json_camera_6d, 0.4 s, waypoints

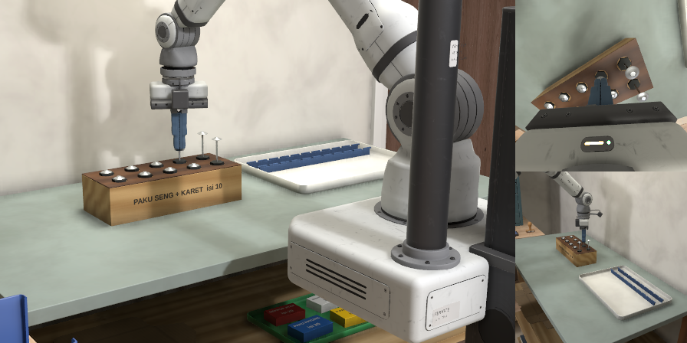R -157 -59 1723, -1 96 27, 99 -4 16, 0. Base. Camera 506, 0 -97 -26
{"arm": {"position": [-0.157, -0.059, 1.723], "rotation": [-0.164, -0.271, 0.948, 0.986, -0.036, 0.160], "gripper": 0.000}, "base": [0.000, 0.000, 0.000]}

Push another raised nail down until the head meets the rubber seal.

{"arm": {"position": [-0.157, -0.025, 1.732], "rotation": [-0.164, -0.254, 0.953, 0.986, -0.046, 0.157], "gripper": 0.005}, "base": [0.000, 0.000, 0.000]}
